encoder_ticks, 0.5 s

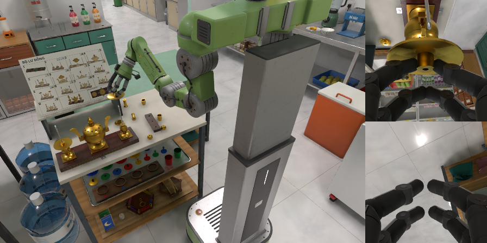R joints 44 -20 65 84 121 154 9, 387 -466 217, 22 -10 -97, 42 91 0, 3, tips 19 -10 146, 18 10 146, -18 10 147, -18 -10 147. L joints 8 -8 73 60 68 153 83, 469 424 302, -10 66 -74, -99 -5 9, 13, tips 18 13 145, 18 -16 145, -18 -4 143, -18 5 143. Torso joints 766. Base. Camera -589 660 901, 68 -40 -61, -52 -85 -3
2552,1819,2786,2999,3419,3795,2146,3,19,-10,146,18,10,146,-18,10,147,-18,-10,147,2142,1957,2873,2730,2822,3789,2997,13,18,13,145,18,-16,145,-18,-4,143,-18,5,143,766,0,0,2048

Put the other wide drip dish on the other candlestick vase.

2552,1819,2787,2999,3420,3794,2145,4,19,-10,147,18,10,146,-18,10,146,-18,-10,147,2145,1923,2800,2825,2879,3733,3067,0,18,-12,131,18,20,124,-18,24,124,-18,-22,124,766,0,0,2048
